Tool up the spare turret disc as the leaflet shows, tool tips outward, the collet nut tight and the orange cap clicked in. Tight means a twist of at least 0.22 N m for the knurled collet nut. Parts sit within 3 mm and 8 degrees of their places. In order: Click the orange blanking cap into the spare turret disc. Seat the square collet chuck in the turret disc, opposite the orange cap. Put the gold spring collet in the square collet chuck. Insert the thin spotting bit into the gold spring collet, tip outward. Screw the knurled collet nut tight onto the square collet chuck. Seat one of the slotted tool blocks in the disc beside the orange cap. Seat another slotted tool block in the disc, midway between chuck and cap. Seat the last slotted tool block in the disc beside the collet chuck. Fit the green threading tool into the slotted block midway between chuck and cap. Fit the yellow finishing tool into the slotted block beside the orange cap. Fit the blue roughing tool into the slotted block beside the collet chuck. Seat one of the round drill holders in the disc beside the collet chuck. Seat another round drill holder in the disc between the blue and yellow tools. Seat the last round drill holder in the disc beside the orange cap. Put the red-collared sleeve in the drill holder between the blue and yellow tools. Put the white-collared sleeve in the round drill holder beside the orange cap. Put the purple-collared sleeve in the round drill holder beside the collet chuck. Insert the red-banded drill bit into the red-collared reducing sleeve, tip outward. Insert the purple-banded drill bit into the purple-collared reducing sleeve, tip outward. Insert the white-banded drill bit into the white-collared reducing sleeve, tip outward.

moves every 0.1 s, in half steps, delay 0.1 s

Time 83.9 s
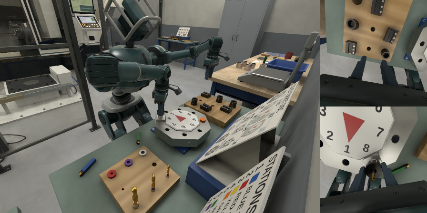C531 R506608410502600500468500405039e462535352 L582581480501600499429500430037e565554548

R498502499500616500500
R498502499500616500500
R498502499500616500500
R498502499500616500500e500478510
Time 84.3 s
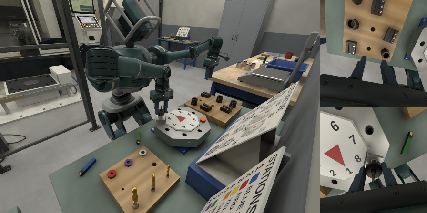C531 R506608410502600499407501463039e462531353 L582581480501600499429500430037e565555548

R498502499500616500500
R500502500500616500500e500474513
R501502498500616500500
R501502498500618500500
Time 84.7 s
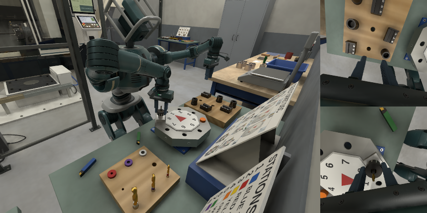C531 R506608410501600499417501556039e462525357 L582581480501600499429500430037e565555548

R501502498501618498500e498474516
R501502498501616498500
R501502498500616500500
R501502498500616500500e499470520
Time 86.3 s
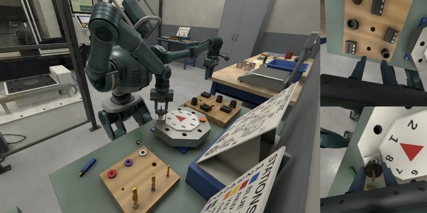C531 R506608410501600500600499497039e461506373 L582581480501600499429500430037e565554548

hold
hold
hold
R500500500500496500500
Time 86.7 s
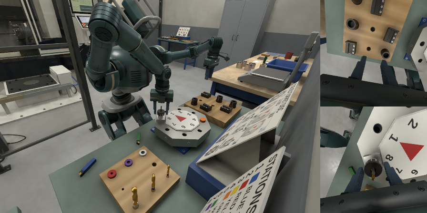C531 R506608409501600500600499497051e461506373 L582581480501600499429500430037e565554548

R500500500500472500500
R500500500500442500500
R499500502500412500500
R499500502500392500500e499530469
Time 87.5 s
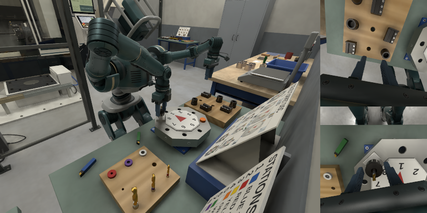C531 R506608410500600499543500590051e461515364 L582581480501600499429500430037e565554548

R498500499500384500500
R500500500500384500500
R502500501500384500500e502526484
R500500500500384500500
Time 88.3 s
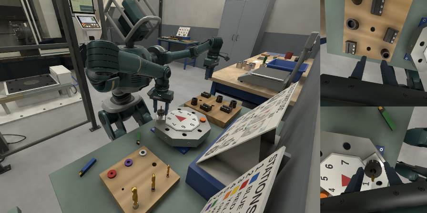C531 R506608410501600499404501529051e462527356 L582581480501600499429500430037e565554548

R502500501500382500500
R502500501500384500500e502518491
R499500502500384500500
R499500502500384500500
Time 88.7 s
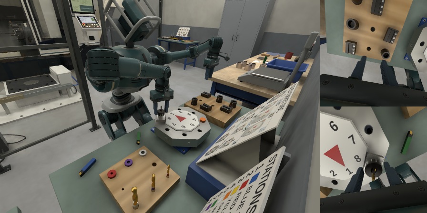C531 R506608410501600499416501445051e462531353 L582581480501600499429500430037e565555548

R500500500500384500500e499516494
R500500500500384500500
R502500501500384500500
R502500501500388500500e504516495
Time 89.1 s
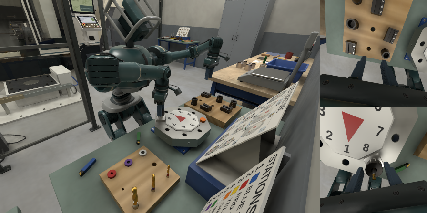C531 R506608410501600500488500401051e462535352 L582581480501600499429500430037e565555548

R500500500500408500500
R499500502498432499500
R499502502500464500500
R500500500500488500500
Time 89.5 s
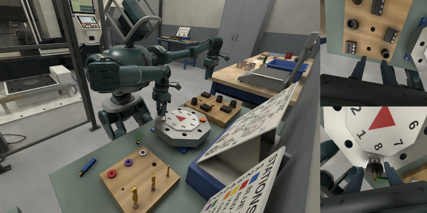C531 R506608410502600500547499412051e462539351 L582581480501600499429500430037e565554548

hold
hold
R500500500500500500460
R500500500500500500460
R500500500500500500460
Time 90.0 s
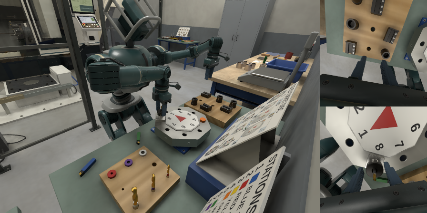C531 R506608410501600500549499413051e462539350 L582581480501600499429500430037e565554548

R500500500500502500460
R498500503500500500490
R499500502500500500490
R499500502500504500490
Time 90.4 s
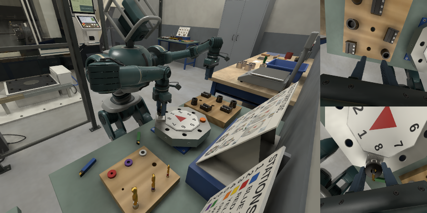C531 R506608410502600500548499412039e462539350 L582581480501600499429500430037e565554548

R500502500500530500500
R500502497500560500500e499488504
R500502497500588500500
R500502497500608500500
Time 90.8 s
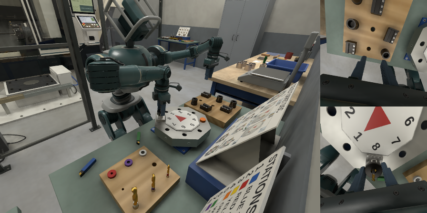C531 R506608410502600500528499404039e462538351 L582581480501600499429500430037e565554548

R500502500500616500500e501480508
R500502500500616500500
R500502500500616500500
R498502499500616500500e500478510
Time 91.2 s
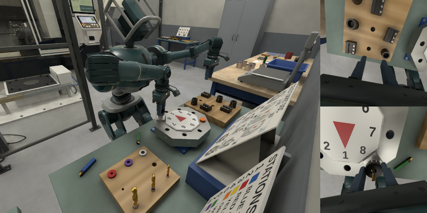C531 R506608410502600499448500414039e462534352 L582581480501600499429500430037e565555548

R500502500500616500500
R500502500500616500500
R500502500500616500500
R500502500500616500500e500478510
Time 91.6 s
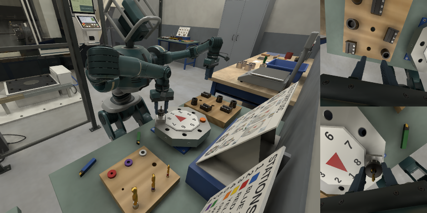C531 R506608409501600498401501483039e462530354 L582581480501600499429500430037e565555548

R501502498501618498500
R501502498501618498500e497474513
R501502498501616498500
R501502498500616500500
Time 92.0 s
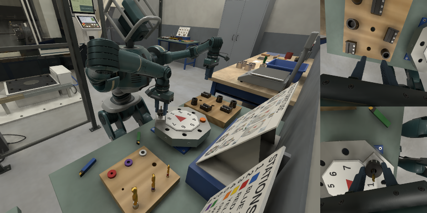C531 R506608410500600499424501565039e462525357 L582581480501600499429500430037e565555548

R501502498500616500500
R501502498500616500500e499470520
R501502498500616500500
R501502498498618499500
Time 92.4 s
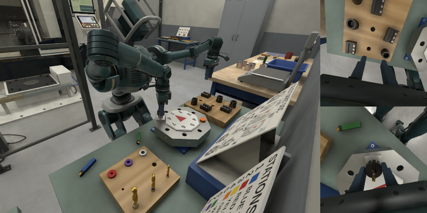C531 R506608410500600500499500600039e461520360 L582581480501600499429500430037e565554548

R502502497498618499500
R501502496500616500500e498466529
R501502496500616500500
R501502496498612499500
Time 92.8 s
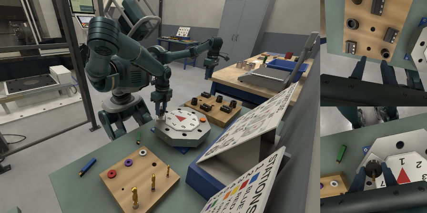C531 R506608410500600500576499565039e461513365 L582581480501600499429500430037e565555548

R501502496498592499500
R501502496498568499500
R501502496498536499500
R501502496498512499500
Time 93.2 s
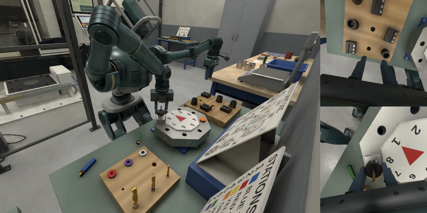C531 R506608410501600500600499502039e461507371 L582581480501600499429500430037e565555548

hold
hold
R501502496498498499512
hold
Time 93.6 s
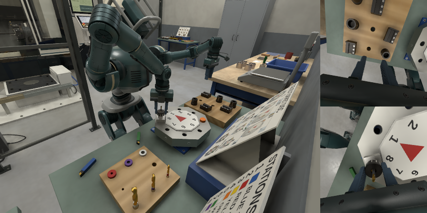C531 R506608410501600500600499497039e461507372 L582581480501600499429500430037e565555548

hold
hold
R502500501500484500500
R500500500500456500500
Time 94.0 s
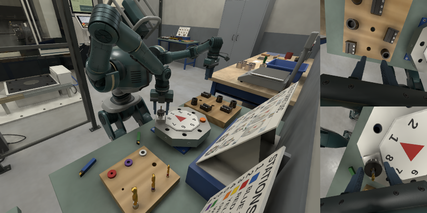C531 R506608409501600500600499497051e461507372 L582581480501600499429500430037e565555548

R500500500500426500500
R499500502499402502500
R500500500499390502500
R500500500500384500500e501530473
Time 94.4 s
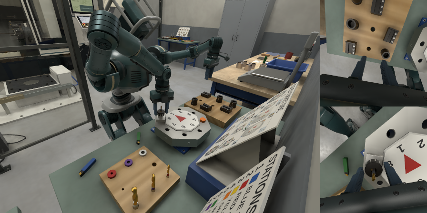C531 R506608410501600500589500546051e461511367 L582581480501600499429500430037e565555548

R500500500500384500500
R499500502500384500500
R499500502500384500500
R500500500500384500500e501526483
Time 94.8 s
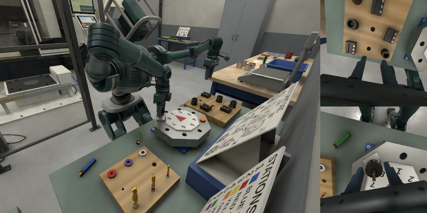C531 R506608410501600499523500597051e462518361 L582581480501600499429500430037e565554548

R500500500500384500500
R502500501500384500500
R499500502500384500500e502524488
R500500500500384500500
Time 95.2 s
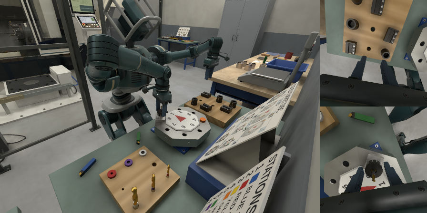C531 R506608410501600499441501581051e462525357 L582581480501600499429500430037e565554548

R499500502499382502500
R500500500500382500500e502520491
R502500501500384500500
R502500501500384500500
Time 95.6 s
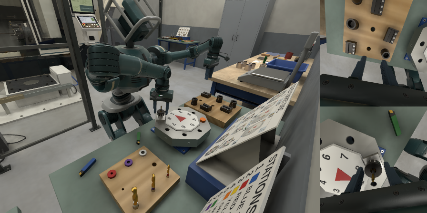C531 R506608410501600499400501507051e462529354 L582581480501600499429500430037e565555548

R500502500500384500500e501518493
R500502500500384500500
R499500502500384500500
R499500502500384500500e502518494
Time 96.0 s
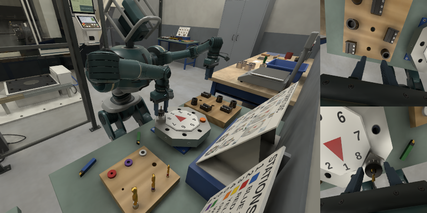C531 R506608410502600499430501429051e462534353 L582581480501600499429500430037e565555548

R502500501500384500500
R502500501500384500500
R500500500500396500500e499516494
R500500500500420500500
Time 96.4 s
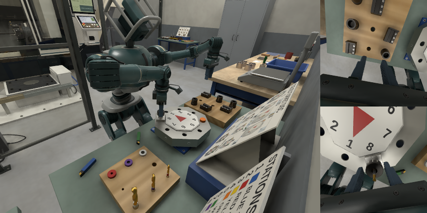C531 R506608410501600500509500400051e462538351 L582581480501600499429500430037e565554548

R499500502500448500500
hold
R500500500
hold
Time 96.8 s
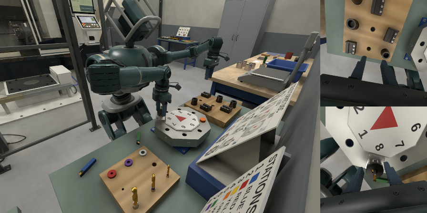C531 R506608410501600500548500412051e463540350 L582581480501600499429500430037e565555548

hold
R500500500498500499460
R500500500498500499460
R500500500500500500460
R498500503502500501461
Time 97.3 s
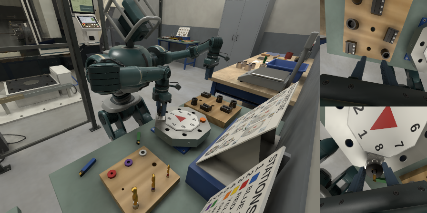C531 R506608410502600499548499412039e463540350 L582581480501600499429500430037e565555548

hold
hold
R497500500500514500500
R498500499500544500500e498488503
R500502497500576500500
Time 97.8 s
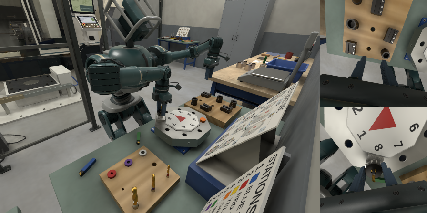C531 R506608410502600500545499411039e462540350 L582581480501600499429500430037e565555548

R500502497499598502500
R498502499499610502500e501482506
R498502499500616500500
R498502499500616500500
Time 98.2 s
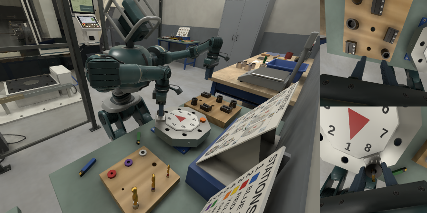C531 R506608410502600499479500402039e462536352 L582581480501600499429500430037e565555548

R498502499500616500500e499480507
R498502499500616500500
R498502499500618500500
R498502499500618500500e500480510
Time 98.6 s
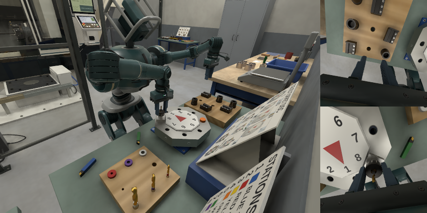C531 R506608409501600499412500452039e462532353 L582581480501600499429500430037e565555548

R500502500500616500500
R500502500498616499500
R500502500498616499500e500476510
R501502498501616498500
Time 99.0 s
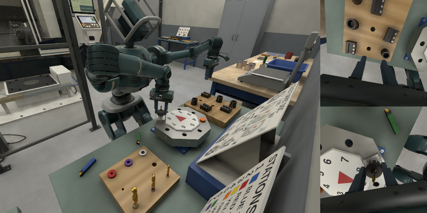C531 R506608409500600499407501537039e462528355 L582581480501600499429500430037e565555548

R501502498500616497500e499474514
R501502498498616499500
R501502498498616499500
R502502497498616499500e499470520
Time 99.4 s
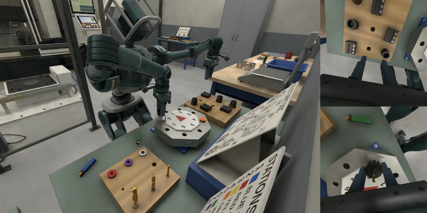C531 R506608410500600499477501597039e462522358 L582581480501600499429500430037e565554548

R502502497498618499500
R502502497498622499500
R501500496500622500500
R500500497500606500500
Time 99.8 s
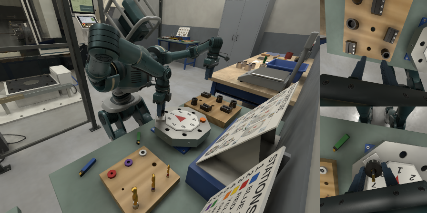C531 R506608410501600499549500587039e462517362 L582581480501600499429500430037e565555548

R500500497500584500500e498472524
R498500499500554500500
R498500499500524500500
hold
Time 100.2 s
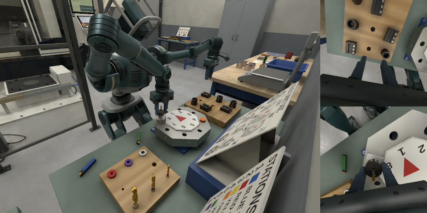C531 R506609410501600500590499543039e461512366 L582581480501600499429500430037e565555548

hold
R501500498500504500513 L499502489500500500524
R501496498 L499508476
R500478500 L498536460
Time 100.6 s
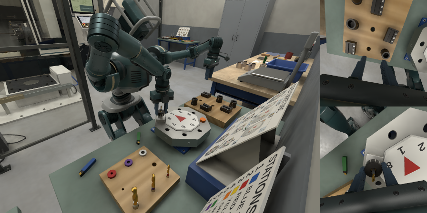C531 R506609410501600500591499541040e461512366 L582581479501600499429500430037e566555547

R499458502 L497566446
R500434500 L496588438
R498420499 L495598432
R485428493502504501500 L496592438
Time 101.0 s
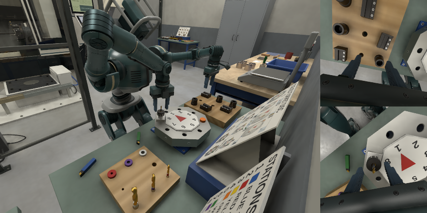C531 R506600409501600500592499540052e456510366 L582593468501600500429500430061e569558540

R471450485506510502500 L497576452
R451494468510514500500 L499552469
R434536458512518502500 L499534482
R427568454513522503500 L499520489e502500491
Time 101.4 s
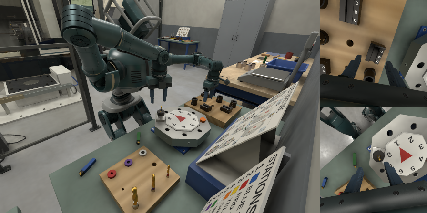C531 R500590406501600504594498534052e443509361 L582610458500600500429500430061e573563532

R427584457515524504500e424594429 L501512496
R432594461516522505500e423636423
R441598465515522504500e424644442 L500502500
R458590476510518503500e441616465
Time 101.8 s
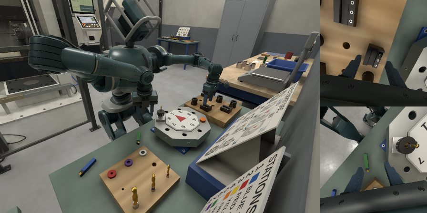C531 R485607396500599515598498517052e427529347 L582613456501600500429500430061e573564531

R473578486507514503500e461586482
R486556492e483556492
R495536496502502501500
R498522499
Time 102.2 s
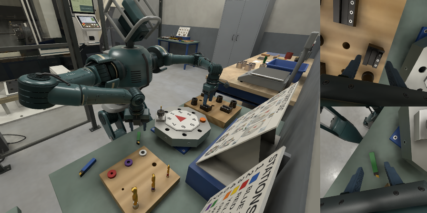C531 R478624392499598522600499507052e418549342 L582613456501600500429500430061e573564531

R500512500
R500506500
R500502500
hold
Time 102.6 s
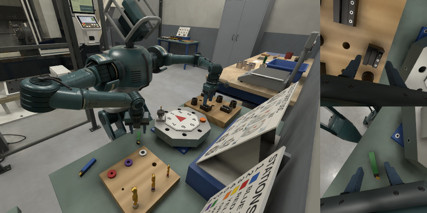C531 R478627392499598522600499507052e418551341 L582613456501600500429500430061e573564531

hold
L500480500
L500458500
L500430500
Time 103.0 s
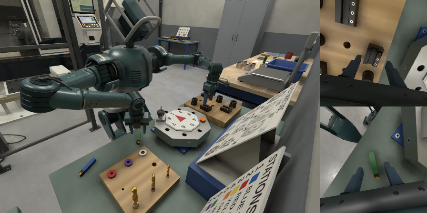C531 R478627392499598522600500507052e418551341 L582610456501600499429500430061e573563531

L500414500
L500412500
L500426500
L500448500e500472490
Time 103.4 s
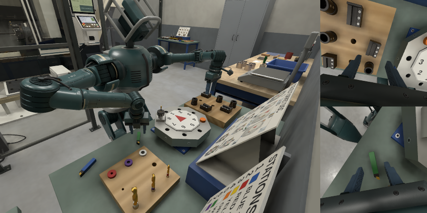C531 R477627392499598522600499507052e418551341 L581593457501600499429500430061e573558529

L500466500
L500480500
L500490500
L500496500
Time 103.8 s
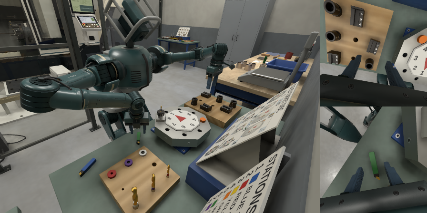C531 R477627392499598522600500507052e418551341 L581586457501600499429500430061e573554528

hold
hold
hold
L500522500500504500500
L500544500500508500500
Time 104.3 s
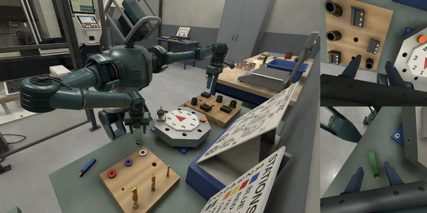C531 R478627392499598522600499507052e418551341 L581585457501600500429500430061e573553528

L500560503500510500500
L500566503500512500500
L500570503500512500500
L499570502498508499500
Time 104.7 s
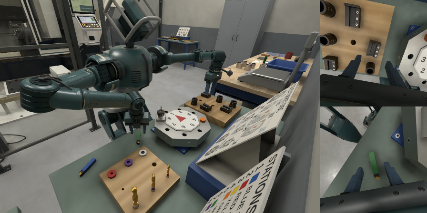C531 R478627392499598522600499507052e418551341 L581597457501600500424500435061e573558530

L500568500
L500568500
L500568500
L500566500
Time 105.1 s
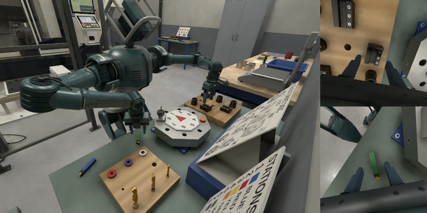C531 R478627392499598522600499507052e418551341 L582612457501600499422500438061e573564532

L500552500e499512502
L500536500e500502500
L500520500e500504497
L500510500
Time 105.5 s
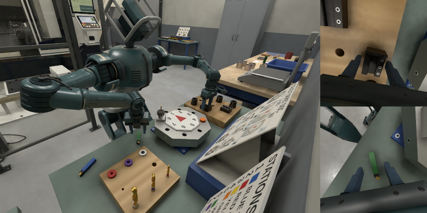C531 R478627392499598522600499507052e418551341 L582624457501600499422500438061e572567532

L500504500
L500502500
hold
hold
L500500500500500500460
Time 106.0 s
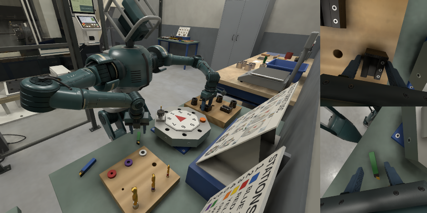C531 R477627392499598522600500507052e418550341 L582625457501600499422500438061e572568532

L500500500500500500460
L500500500500500500460
L500500500500500500460
L500500500500500500490
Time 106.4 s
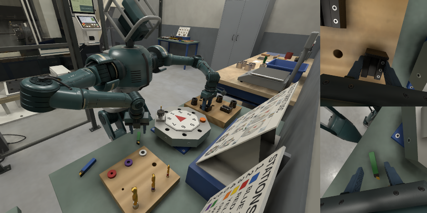C531 R478627392499598522600499507052e418550341 L582625457501600499422500438046e572568532

L500500500500500500490
L500490500500500500490
L500470500
L500446500
L498430499500500500500
L495426493500514500500
